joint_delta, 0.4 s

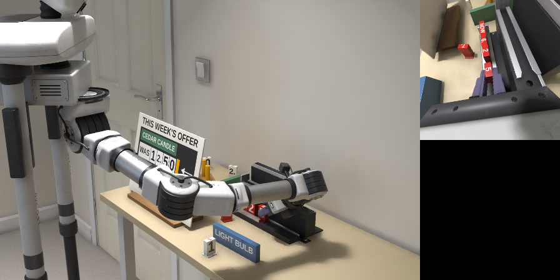R joints 47 75 -88 74 -54 97 -99, 729 45 48, -49 61 -63, 78 63 1, 13. Torso joints 673. Base. Camera 618 -1460 753, -3 95 -31, 100 3 0

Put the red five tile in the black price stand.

R507494497534497482520510 B500500500
